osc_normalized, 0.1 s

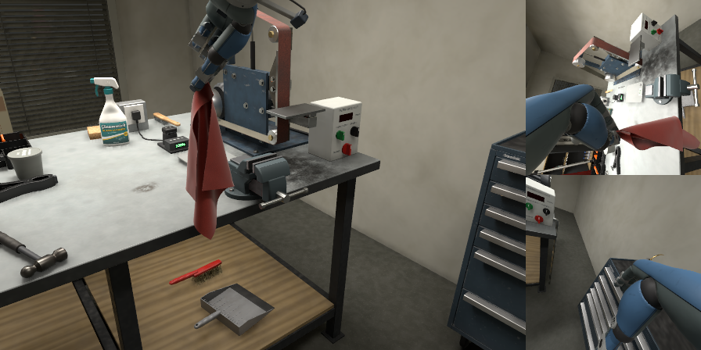R 642 101 1081, 0 0 -100, 100 0 0, 154, tips 26 -17 196, 37 167 199, 7 168 200, -22 168 194. L 434 1053 1272, -4 59 -81, -100 -8 -1, 0, tips 26 -64 199, 30 -87 201, 11 -72 101, -19 -69 90. Camera -400 798 1421, 91 13 -40, 14 -99 0

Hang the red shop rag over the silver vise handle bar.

[0.000, 0.000, 0.000, 0.000, 0.000, 0.000, -1.00, 0.000, 0.000, 0.000, 0.000, 0.000, 0.000, 0.000, 0.000, 0.000, 0.000, 0.000, 0.000, -0.005, -0.039, -0.106, 0.000, 0.000, 0.000, 1.00, 0.000, 0.000, 0.000, 0.000, 0.000, 0.000, 0.000, 0.000, 0.000, 0.000, 0.000, 0.000]
